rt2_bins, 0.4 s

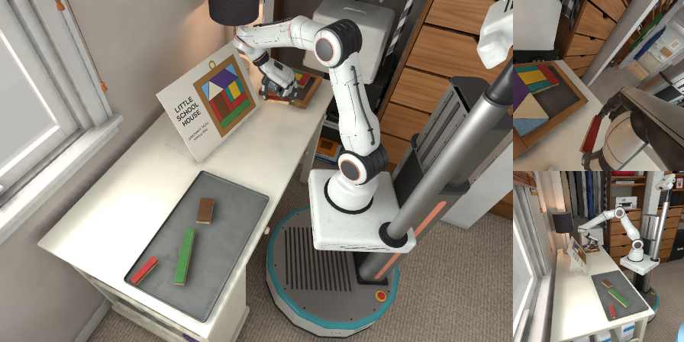R 302 -432 867, 0 1 -100, -99 11 0, 57, tips 21 13 177, 22 119 178, 9 64 89, -14 61 79, -31 60 72. Base. Camera 388 651 1760, 0 -61 -79, -100 -3 3

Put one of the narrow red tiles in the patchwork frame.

0 89 68 127 128 126 97 177 128 128 128 128 128 128 128 128 128 128 128 128 128 128 128 128 128 128
